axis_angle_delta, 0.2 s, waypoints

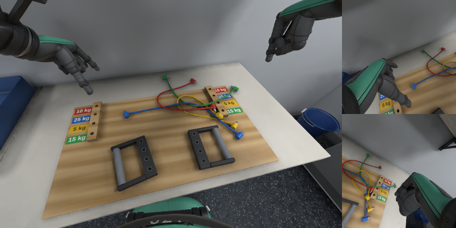R 429 -274 267, 0 0 -100, 100 0 0, 0, tips 21 44 80, 18 48 125, 6 43 74, -10 40 66, -22 38 60. L 458 193 203, -2 -37 -93, -99 -15 8, 72, tips 15 12 123, 15 -106 124, 6 -44 74, -10 -40 66, -21 -39 60. Base. Camera 136 -5 435, 61 -5 -79, -7 -100 1

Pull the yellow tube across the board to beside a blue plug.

right position: 0.0 0.0 0.0; rotation: 0.98 -0.16 0.08 0.1; thumb: 0.0 0.0 0.0; index: -0.1 0.0 0.0; middle: 0.0 0.0 0.0; ring: 0.0 0.0 0.1; little: 0.0 0.0 0.0
left position: -1.3 -10.2 -3.8; rotation: 0.56 -0.04 -0.83 15.8; gripper: 7.2; thumb: 0.0 0.0 0.0; index: 0.0 0.0 0.0; middle: 0.0 0.0 0.0; ring: 0.0 0.0 0.0; little: 0.1 0.1 0.0
base: 0.0 0.0 0.0
